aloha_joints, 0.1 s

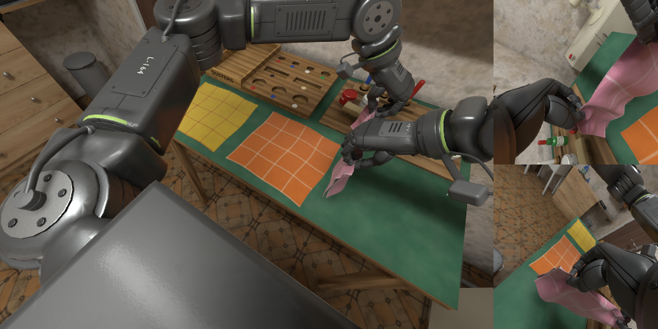R joints 100 43 -89 124 101 -52 -12, 394 -14 967, 11 4 -99, 0 100 4, 0, tips 14 32 104, 16 42 100, 3 39 98, -10 50 103, -24 52 92. L joints 98 26 -92 84 110 -55 -40, 562 -13 967, 21 -2 -98, 0 100 -2, 0, tips 15 -33 103, 20 -45 102, 4 -43 101, -11 -51 102, -23 -52 92. Torso joints 624. Base. Head 34 57. Camera 111 37 1280, 44 31 -84, 57 -83 0
[1.714, 0.458, -1.597, 1.465, 1.926, -0.962, -0.705, 0.00, 0.015, -0.033, 0.103, 0.020, -0.045, 0.102, 0.004, -0.043, 0.101, -0.011, -0.051, 0.102, -0.023, -0.052, 0.092, 1.741, 0.751, -1.558, 2.158, 1.764, -0.916, -0.203, 0.00, 0.014, 0.032, 0.104, 0.016, 0.042, 0.100, 0.003, 0.039, 0.098, -0.010, 0.050, 0.103, -0.024, 0.052, 0.092, 0.624, 0.000, 0.000, 0.000, 0.601, 0.999]

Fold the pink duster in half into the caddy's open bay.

[1.714, 0.457, -1.597, 1.463, 1.926, -0.963, -0.705, 0.00, 0.018, -0.052, 0.093, 0.017, -0.034, 0.096, 0.004, -0.038, 0.097, -0.011, -0.051, 0.102, -0.024, -0.053, 0.091, 1.739, 0.750, -1.559, 2.158, 1.762, -0.915, -0.203, 0.00, 0.016, 0.041, 0.101, 0.017, 0.034, 0.096, 0.004, 0.037, 0.097, -0.010, 0.050, 0.103, -0.023, 0.052, 0.092, 0.624, 0.005, 0.058, 0.001, 0.600, 0.998]
